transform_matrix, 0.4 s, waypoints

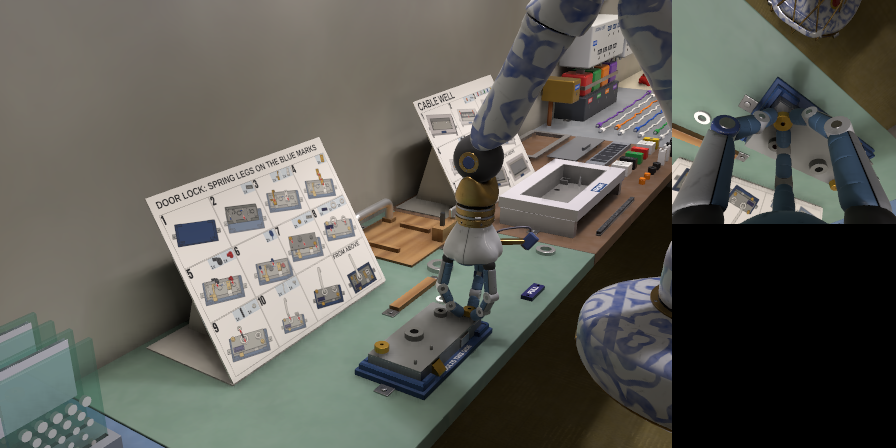R 401 13 872, 0 2 -100, 5 100 2, 15, tips 0 -17 146, 13 8 146, -13 7 146. Base. Camera 136 1042 1426, 41 -84 -36, -90 -43 -2
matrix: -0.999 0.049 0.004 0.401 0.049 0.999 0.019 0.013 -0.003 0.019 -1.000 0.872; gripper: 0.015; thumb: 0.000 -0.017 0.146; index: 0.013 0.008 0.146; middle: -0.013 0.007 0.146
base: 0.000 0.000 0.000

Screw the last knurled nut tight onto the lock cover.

matrix: -0.610 0.793 0.001 0.400 0.792 0.610 0.018 0.013 0.014 0.012 -1.000 0.870; gripper: 0.001; thumb: 0.000 -0.005 0.141; index: 0.004 -0.001 0.140; middle: -0.003 -0.002 0.140
